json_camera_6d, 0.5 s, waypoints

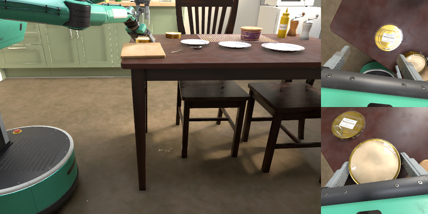R -94 -383 1398, 35 38 86, 86 22 -45, 110. L -112 -563 1516, -1 90 43, 50 38 -78, 106. Camera 1021, 0 -90 -43
{"right": {"position": [-0.094, -0.383, 1.398], "rotation": [0.359, -0.900, 0.246, 0.864, 0.220, -0.454], "gripper": 0.110}, "left": {"position": [-0.112, -0.563, 1.516], "rotation": [0.864, -0.210, 0.457, 0.503, 0.377, -0.778], "gripper": 0.106}}

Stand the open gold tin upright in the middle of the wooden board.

{"right": {"position": [-0.094, -0.383, 1.398], "rotation": [0.360, -0.899, 0.248, 0.864, 0.221, -0.453], "gripper": 0.105}, "left": {"position": [-0.112, -0.563, 1.516], "rotation": [0.864, -0.210, 0.457, 0.503, 0.377, -0.778], "gripper": 0.106}}
